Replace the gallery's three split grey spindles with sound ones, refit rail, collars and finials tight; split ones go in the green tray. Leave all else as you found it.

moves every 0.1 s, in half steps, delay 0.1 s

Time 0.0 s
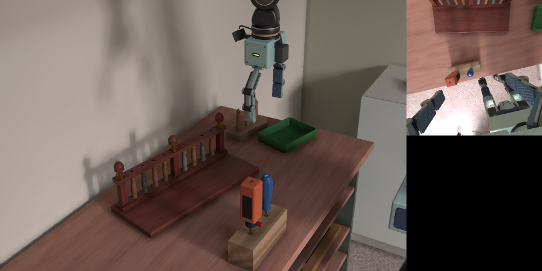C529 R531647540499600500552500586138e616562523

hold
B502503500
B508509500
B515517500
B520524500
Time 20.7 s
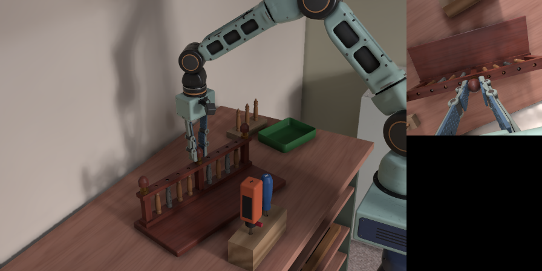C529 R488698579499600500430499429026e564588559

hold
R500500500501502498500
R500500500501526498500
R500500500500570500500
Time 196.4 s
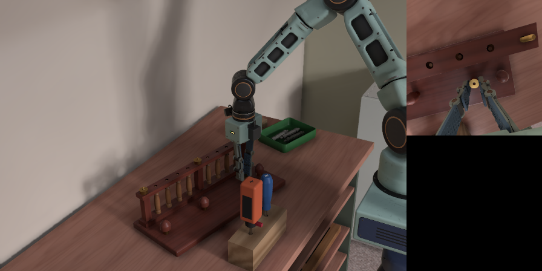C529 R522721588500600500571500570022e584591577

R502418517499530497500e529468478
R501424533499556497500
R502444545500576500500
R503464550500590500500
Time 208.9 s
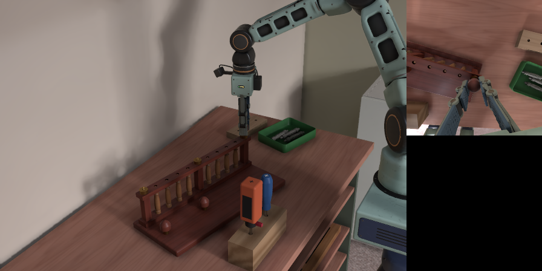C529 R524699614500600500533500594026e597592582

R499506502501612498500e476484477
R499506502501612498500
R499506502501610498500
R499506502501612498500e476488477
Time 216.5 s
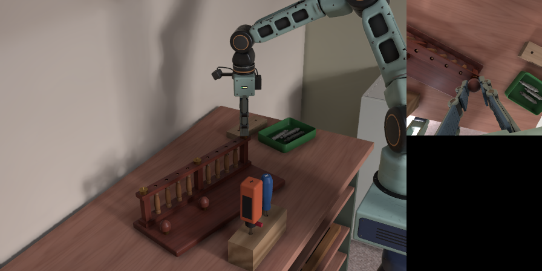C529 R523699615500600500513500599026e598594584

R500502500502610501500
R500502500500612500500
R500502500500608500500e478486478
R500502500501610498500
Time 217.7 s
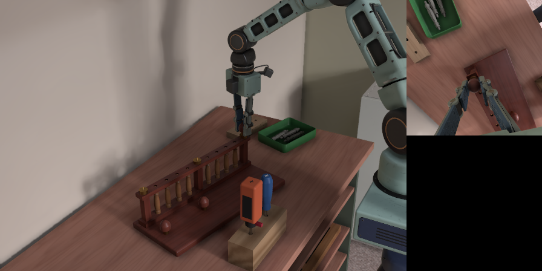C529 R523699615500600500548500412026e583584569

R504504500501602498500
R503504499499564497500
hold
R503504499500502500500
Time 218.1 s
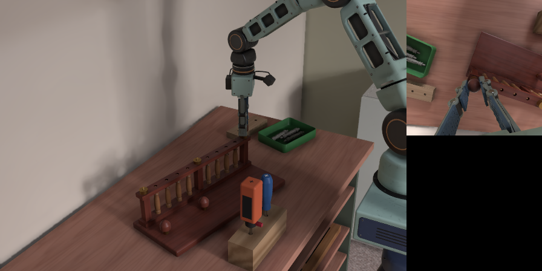C529 R523699615500600500481500402026e579583565

hold
hold
R503504499499498497510
hold
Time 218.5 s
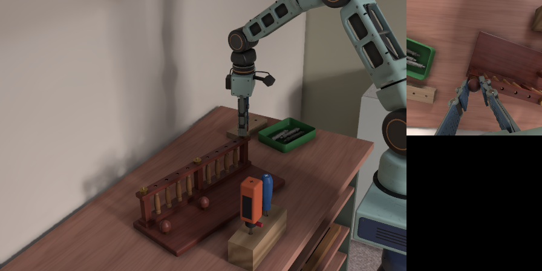C529 R523699615499600500479500402026e579583564

hold
hold
R498500499500492500500
R498500499499454502500e515502514
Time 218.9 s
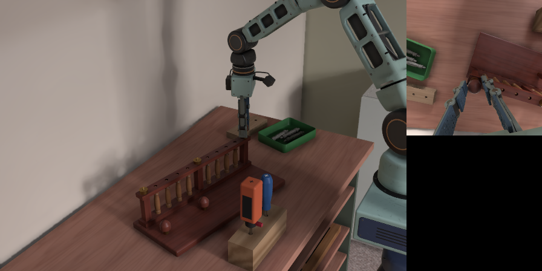C529 R523699615500600500480500402037e578583565

R500500500499412502500
R502500501500394500500
R500500500500390500500e524508523
R498498499500390500500
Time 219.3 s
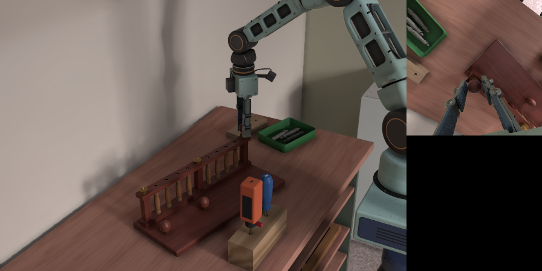C529 R523699615500600500534500406037e582584568

R499498502499390502500
R499500502499392502500e523512525
R499502502500390500500
R500500500500390500500e523514525
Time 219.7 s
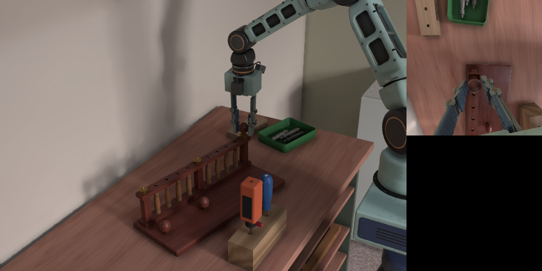C529 R523699615500600500593500463037e587586573

R500500500500390500500
R502500501500390500500
R500500500498392499500e523518525
R500500500498390499500
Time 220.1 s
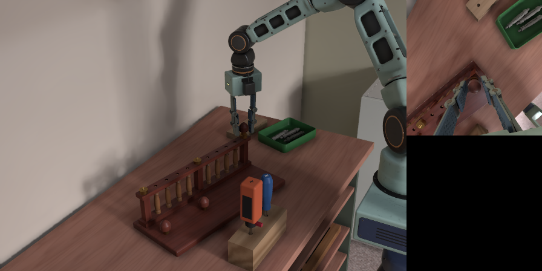C529 R523699615500600500590500544037e592588578

R500500500500390500500e524520526
R498500499500390500500
R500500500500392500500
R499500502500390500500e523524525
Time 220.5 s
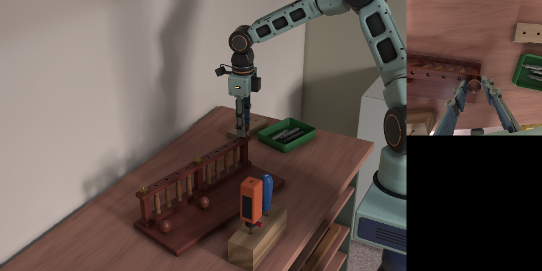C529 R523699615500600500527500596037e597593583

R500500500500390500500
R500500500500390500500
R501500498498392499500e519528523
R500500500498390499500
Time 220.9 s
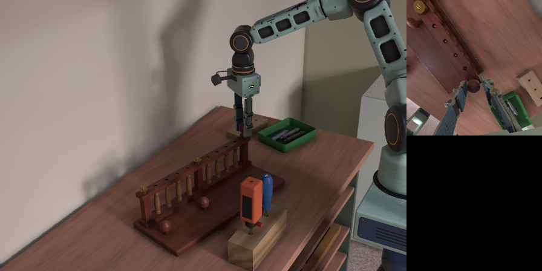C529 R523699615500600501447499585037e601598588

R499500502500390500500e517532522
R500500500500392500500
R501500498500390500500
R500500500500390500500e514530520
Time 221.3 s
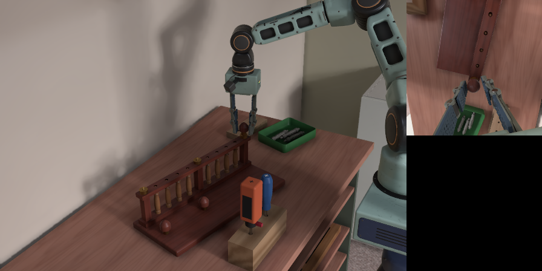C529 R523699615500600500402500518037e605605593

R500500500500392500500
R500502500500392500500
R500500500500396500500e508530514
R500500500500436500500
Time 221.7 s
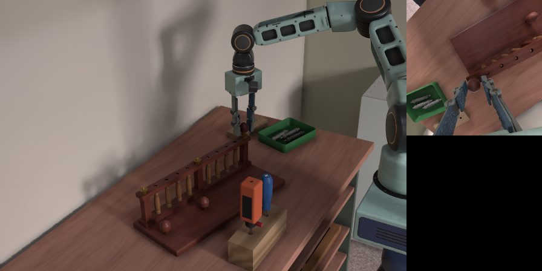C529 R523699615500600500421500439037e608611597

hold
hold
R498500499500500500488
hold
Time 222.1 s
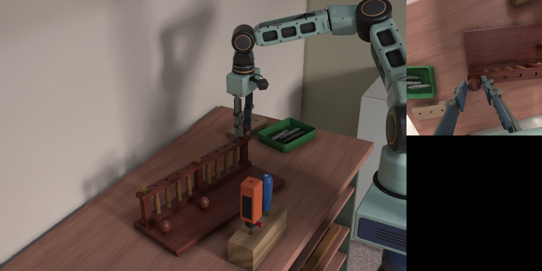C529 R523699615499600500441500419037e609614598

R500500500
hold
hold
hold
R500500500500508500497
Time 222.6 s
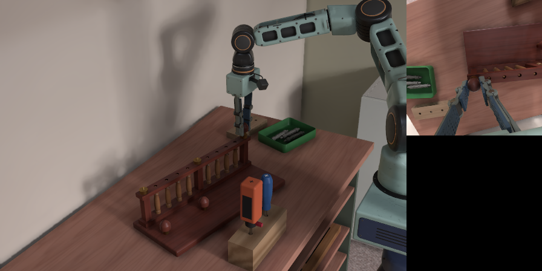C529 R523699615499600500442500419027e609613598

R500502500500546500500
R500502500500584500500e492480491
R501504498500602500500
R501506498500606500500
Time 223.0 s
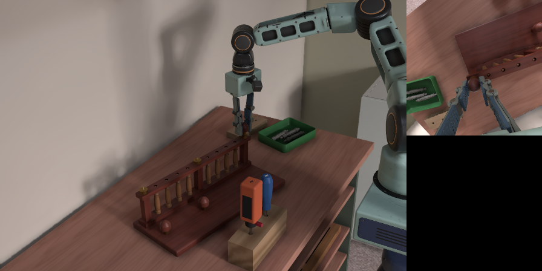C529 R523699615499600500418500442027e608611597

R499506497500604500500e487478486
R499508497498606499500
R498508499498606499500
R497508498500604500500e484474484
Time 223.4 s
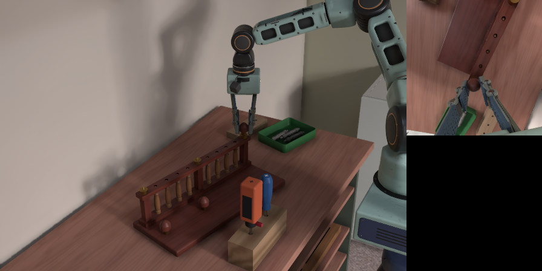C529 R523699615500600500402500519027e605605593

R497508498500606500500e484476484
R497508498500606500500e483476481
R497508498500606500500e482478480
R496508500500606500500e480478479
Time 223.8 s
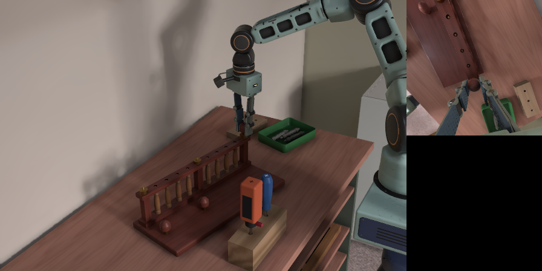C529 R524699615500600500445500584027e602599589

R496508500500604500500e477478480
R496508500500606500500e477480480
R496508500500608500500e478480478
R497510501500604500500e475482479
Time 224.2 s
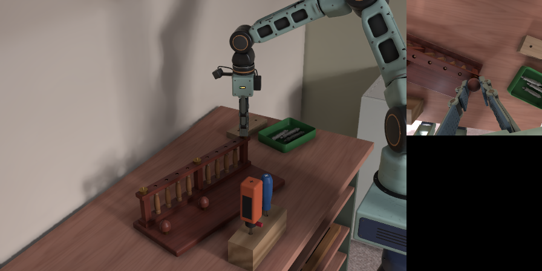C529 R524699615500600500523500597027e598594584

R497510501501604498500e475484479
R496510502501606498500e475486479
R498510503500608500500e478486478
R498510503502608501500e478486478
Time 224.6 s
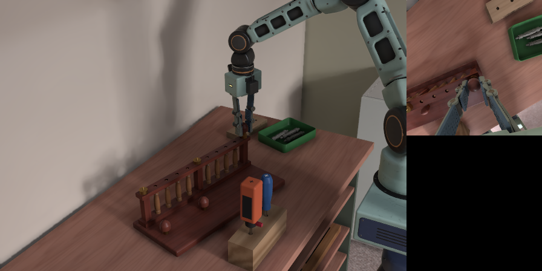C529 R523699614501600500586500551027e593590579

R499510502501606498500e477488480
R501510503501604498500e477490480
R501508503500606500500e477490480
R502506501500608500500e478490478
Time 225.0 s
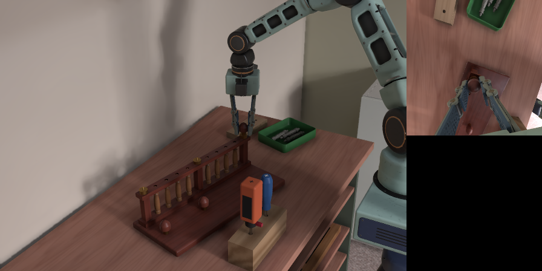C529 R523700615500600500597500474027e588587574

R500504500501608498500
R500502500501598498500
R500502500500560500500
R500502500500522500500
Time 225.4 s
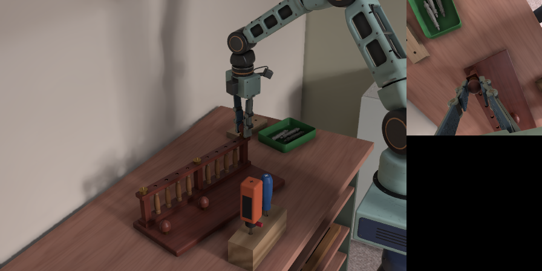C529 R523700615500600500550500413027e583585569

hold
hold
R500500500500500500490
R500500500500500500490
R500500500500500500490
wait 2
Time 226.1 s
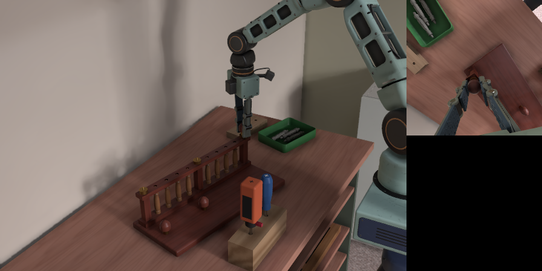C529 R523700615500600500541500409027e582584569

hold
hold
hold
R500502500
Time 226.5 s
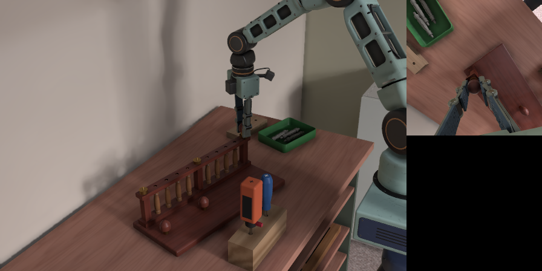C529 R523700615500600500541500409026e582584569

R500508500
R500512500500506500500
R500514500500536500500
R500514500500568500500e488500493
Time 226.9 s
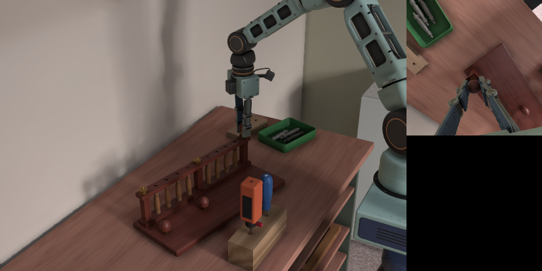C529 R523700615500600500537500407026e582585569

R500514500500582500500e486500492
R501514498498580499500e483502490
R501514498498552499500
hold
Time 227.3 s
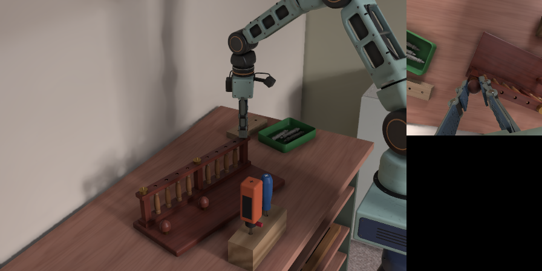C529 R523700615499600500484500401026e579584566

hold
R503506499
R503502499500502500514
R503500499
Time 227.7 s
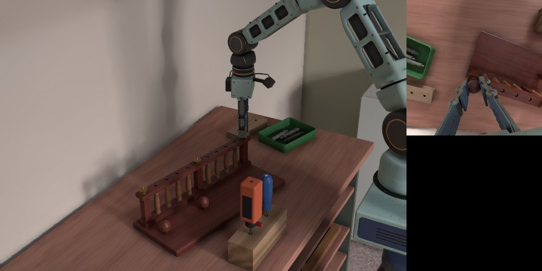C529 R523701615499600500482500402026e579584566

R500498500500500500500
hold
hold
hold
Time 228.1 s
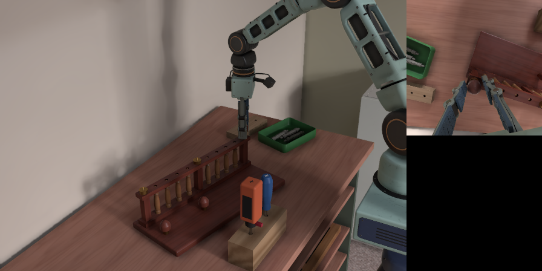C529 R523700615499600500482500402040e579583565

R500480500500476500500
R500456500500448500500
R501440498500426500500
R497438494498410499500
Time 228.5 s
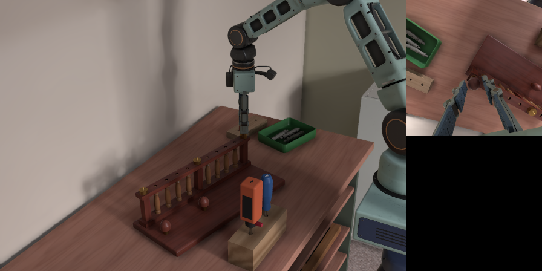C529 R523694615499600500508500400040e581582565

R491458488498402499500e523494504
R487482479500402500500e518498508
R485500470500402500500e511502509
R481508466500404500500e507504511
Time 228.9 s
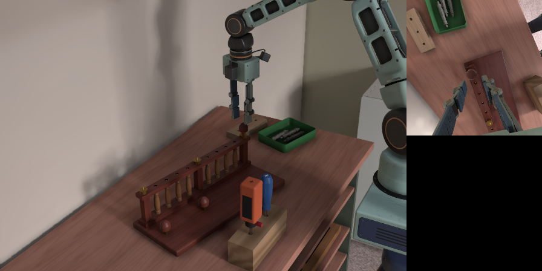C529 R521686611500600500573500432040e586580565

R479514465498402499500
R481514468498402499500
R482514467499404502500
R481512466499404502500
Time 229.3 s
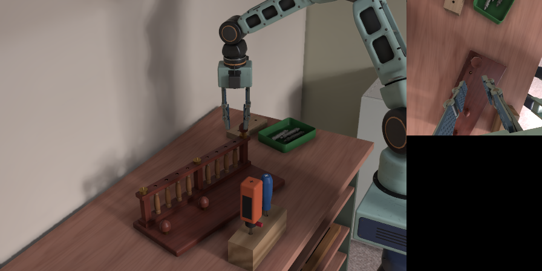C529 R517689603501600500600499500040e587581567

R482510467500402500500e505514519
R481512466500402500500e506518522
R482512467498402499500e501518522
R481512466498404499500e500516521
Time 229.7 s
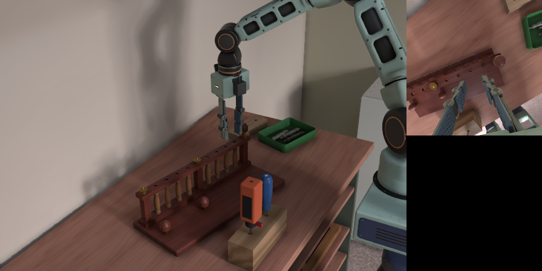C529 R513692596500600500574499568040e588584571

R481514466500402500500e499518522
R482512467500402500500
R481510468498404499500
R481512466497404501500
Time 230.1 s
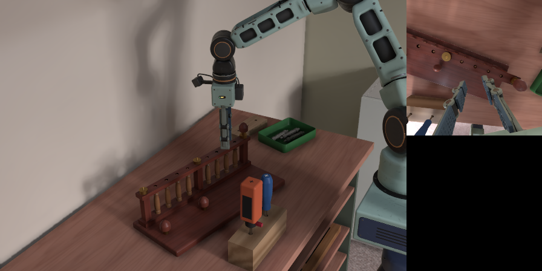C529 R509694588501600501508499600040e588588575

R481514466499402502500e496528523
R482512467500402500500e495530525
R481512466500402500500e490532524
R480512467500402500500
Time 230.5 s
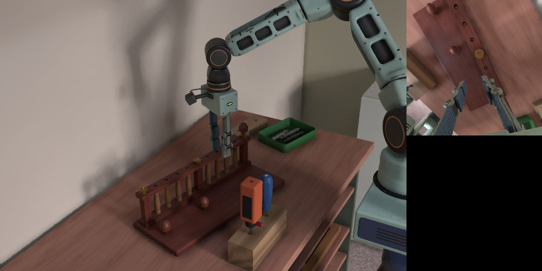C529 R504697581500600500437500578040e586593580

R482512467500402500500
R481512466500402500500
R481512466500402500500e482538519
R481512466498404499500
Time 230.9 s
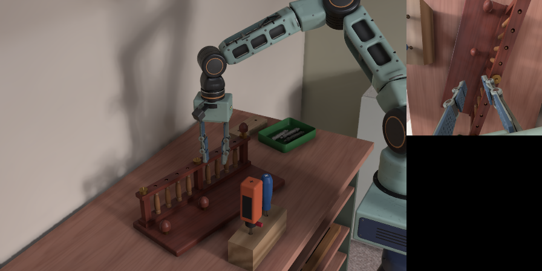C529 R500700573500600501401500513040e583600584

R481512468498404499500
R481512468499402502500e481534512
R481512466499402502500e481536512
R482514467500404500500e476538509
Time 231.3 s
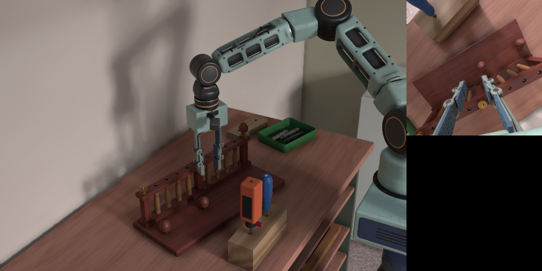C529 R496702566500600500418500442040e579608587

R481522468500408500500
R484532472500418500500
R489540482500446500500
R496544491500474500500
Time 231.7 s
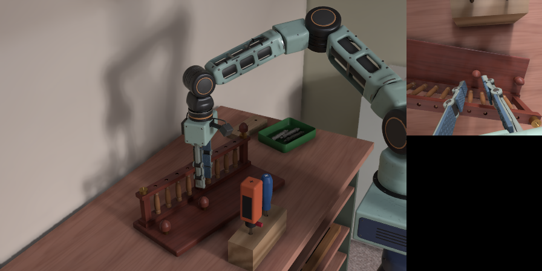C529 R492708559500600500469500405040e573616589

R499528497
hold
hold
hold
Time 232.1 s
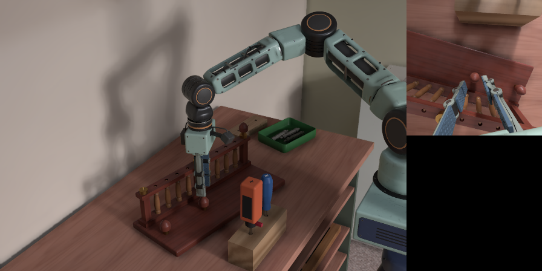C529 R492713558500600500476500403040e571619589

R500522500e499518506
R497544501
R496552500
R497546501
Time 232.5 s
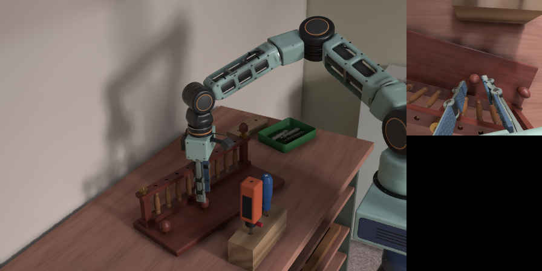C529 R492719559500600500475500403040e570622590

R500536500
R500528500
hold
R500504500
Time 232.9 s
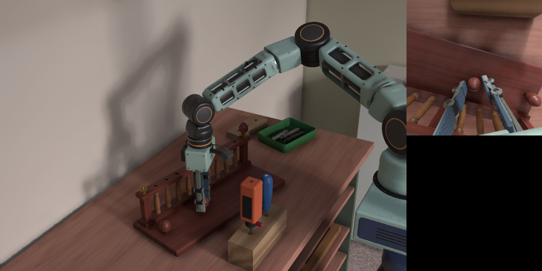C529 R491727559500600500475500403040e568626590

hold
R500500500499500502477
hold
R500500500500500500500
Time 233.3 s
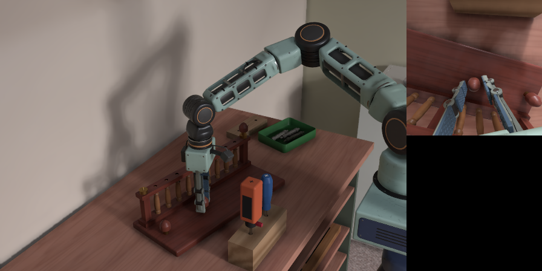C529 R491727558500600499475499403038e568626590

hold
hold
hold
hold
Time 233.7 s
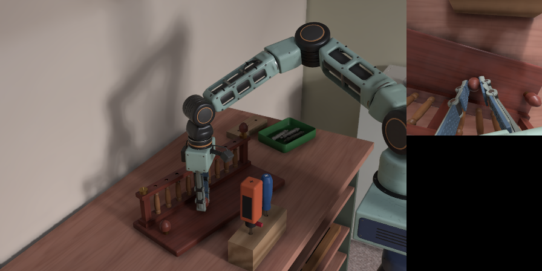C529 R491727558500600500475500403026e568626590

hold
hold
hold
R502476501
R502448501e512478500
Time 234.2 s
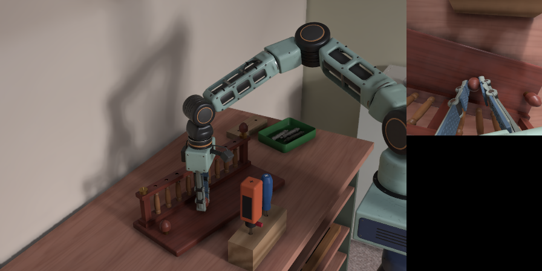C529 R491726558500600500475500403026e568626590

R500424500e514468496
R500414504e515464495
R497412517
R493418535
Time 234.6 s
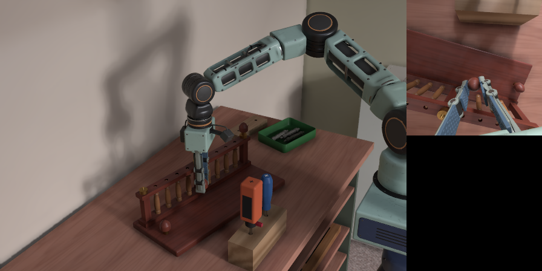C529 R491709559499600500475500403026e572620589

R487428562
R484440579
R486458575
R491474555
